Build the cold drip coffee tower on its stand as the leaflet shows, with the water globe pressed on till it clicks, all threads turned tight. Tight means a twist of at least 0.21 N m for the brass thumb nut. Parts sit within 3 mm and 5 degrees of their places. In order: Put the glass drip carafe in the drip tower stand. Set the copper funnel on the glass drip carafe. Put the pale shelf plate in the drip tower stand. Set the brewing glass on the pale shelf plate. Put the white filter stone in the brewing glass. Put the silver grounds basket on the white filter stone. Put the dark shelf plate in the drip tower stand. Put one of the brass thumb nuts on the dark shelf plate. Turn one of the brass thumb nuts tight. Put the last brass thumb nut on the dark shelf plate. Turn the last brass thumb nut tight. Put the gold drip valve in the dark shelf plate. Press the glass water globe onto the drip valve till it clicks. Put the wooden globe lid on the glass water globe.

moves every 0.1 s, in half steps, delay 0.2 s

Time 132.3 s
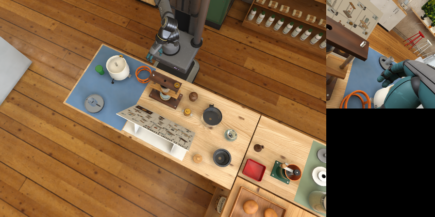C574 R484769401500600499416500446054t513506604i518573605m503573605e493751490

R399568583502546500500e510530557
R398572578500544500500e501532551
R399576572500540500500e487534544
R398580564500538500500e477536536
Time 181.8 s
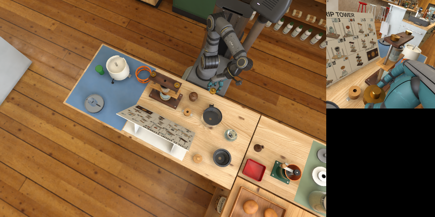C574 R565776352490588454402500521019t513517604i512560605m505538553e570751443

hold
hold
R478490510500504500500
R457482524500506500500
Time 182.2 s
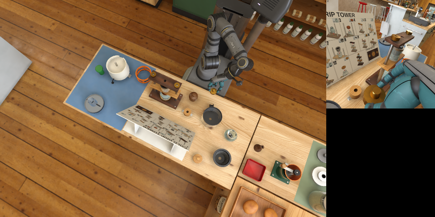C574 R565776351490588454402500521019t513517604i512560605m505538553e571751442

R429470540500512500500e486516532
R413462553500516500500e465518532
R401456559500520500500e454520530
R395454561500520500500e446522526
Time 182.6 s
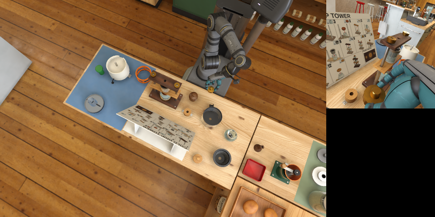C574 R560774354489588454403500524019t513517604i512560605m505538553e570752445

R392454563500518500500e448522525
R388454562500516500500e451524523
R384458553500514500500e464520520
R380462542502512500500e475514512
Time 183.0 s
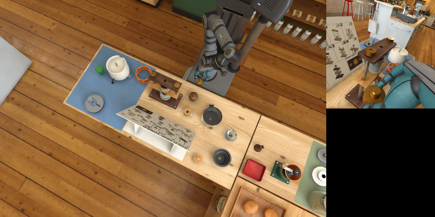C574 R544766364484588456406500534019t513517604i512560605m505538553e562756450

R377466527502512500500e498500500
R379472514502512502500
R393478504500512502500
R415484498500510502500
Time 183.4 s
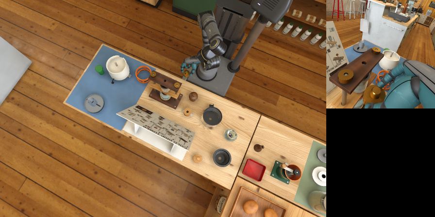C574 R525760372482588457408501540019t513517604i512560605m505538553e558758452

R446490496
R472494497500504502500
hold
hold
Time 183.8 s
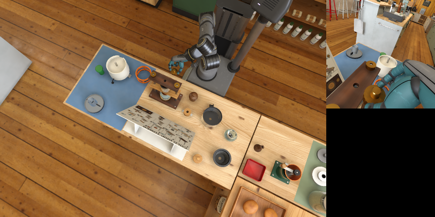C574 R510757373479589458411500545019t513517604i512560605m505538553e559756449

hold
R498500498
R490502490
R472504478
R456506465
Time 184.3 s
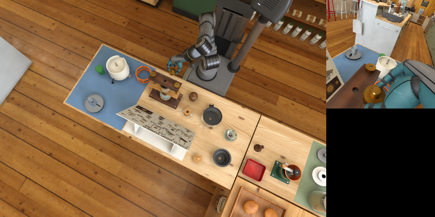C574 R509757373478588458411500546019t513517604i512560605m505538553e559755449

R445508457502500502500e491482462
R451512460
R465520471
R481528484
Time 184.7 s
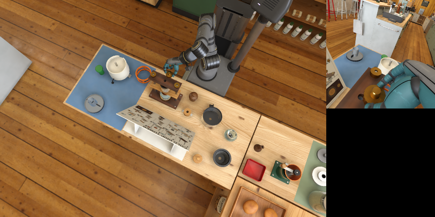C574 R504758369478588459411500546019t513517604i512560605m505538553e558753445

R491534494
R496536497
R498536500
R500530500
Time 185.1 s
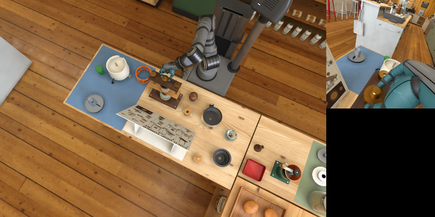C574 R499762365477588459411499546019t513517604i512560605m505538553e558752442

hold
hold
hold
hold
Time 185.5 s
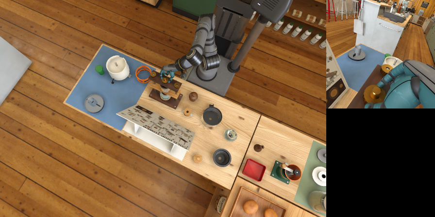C574 R499767365477588459411499546019t513517604i512560605m505538553e558753444

R498500498t501511498i501490498
Rt500504500i500497500
Rt500499500i500501500
Rt500499500i500501500
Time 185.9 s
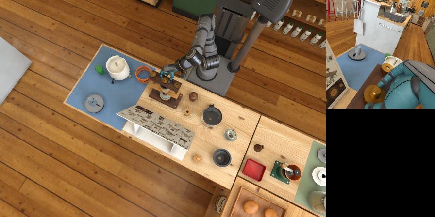C574 R499767365477588459411499546019t513517604i512560605m505538553e558753444

Rt500498500i500501500
R500496500t500498500i500502500
R507478507t500494500i500506500m500500501
R515460515500498500500m500499505e497504506
R531448508502492500500m500500505e496502501
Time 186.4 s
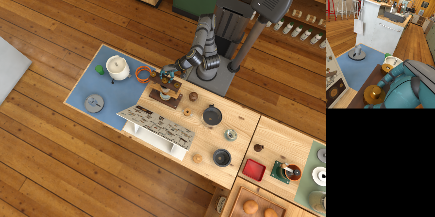C574 R499767365477588459411499546024t512515605i512564605m505538553e558753444

R548448493506486501500m500500505e495498495
R569458466510476502500i501501500m500500505e497492483
R588470443514466503500e499488475
R602488426516460503500e498486467
